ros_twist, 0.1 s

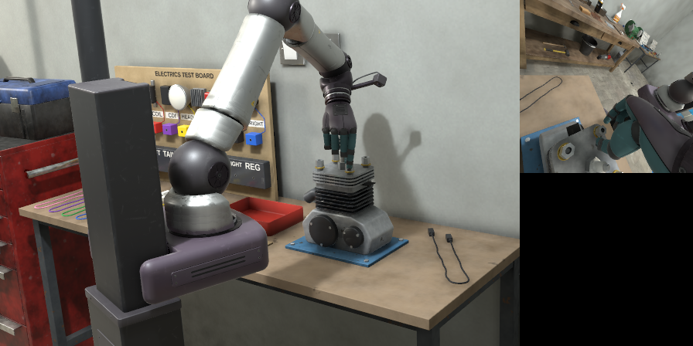R 490 104 1024, 0 0 -100, -57 -82 0, 16, tips 15 25 125, 15 69 125, 6 44 74, -10 40 66, -21 39 60. Base. Camera -523 -1169 1451, 50 82 -26, 84 -54 -7

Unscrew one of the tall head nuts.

twist: {linear: {x: 0.005, y: -0.002, z: -0.029}, angular: {x: 0.00, y: 0.00, z: 0.00}}
gripper: {position: 0.015}
thumb: {thumb_x: 0.000, thumb_y: 0.033, thumb_z: 0.002}
index: {index_x: 0.004, index_y: -0.013, index_z: -0.001}
middle: {middle_x: 0.000, middle_y: 0.000, middle_z: 0.000}
ring: {ring_x: 0.000, ring_y: 0.000, ring_z: 0.000}
little: {little_x: 0.000, little_y: 0.000, little_z: 0.000}
cmd_vel: {linear: {x: 0.000, y: 0.000}, angular: {z: 0.00}}
